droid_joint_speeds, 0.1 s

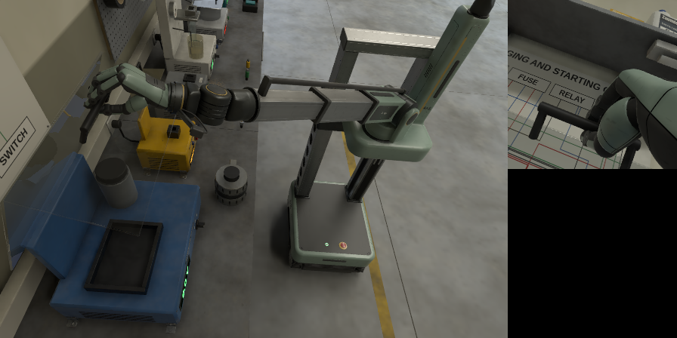R joints 54 111 237 231 -86 -19 85, 604 -871 1528, 32 -89 -32, 0 -33 94, 0, tips 16 36 122, 21 51 125, 5 43 120, -12 49 122. Torso joints 667. Camera 1063 -580 1922, -64 4 -77, -4 100 8

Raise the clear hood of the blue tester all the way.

[-0.02, 0.02, -0.006, -0.006, 0.04, -0.02, -0.05, 0.84, -0.001, -0.075, 0.008, 0.000, 0.092, -0.003, 0.000, 0.050, -0.001, 0.000, 0.086, 0.010, 0.000]
